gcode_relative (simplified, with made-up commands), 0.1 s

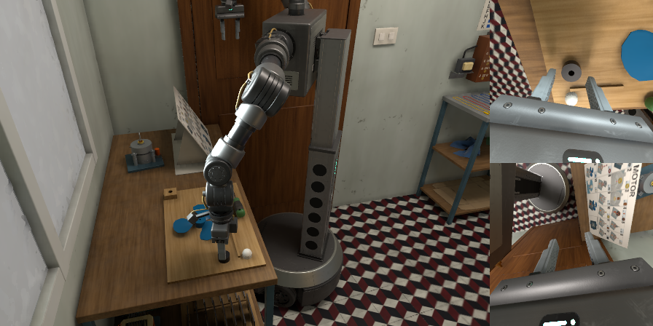R 312 46 533, 0 0 -100, 82 58 0, 48. L 69 741 56, 0 0 -100, 28 -96 0, 54. Base. Camera -280 1459 842, 30 -80 -52, -94 -35 -2

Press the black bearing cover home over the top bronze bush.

G4 P0
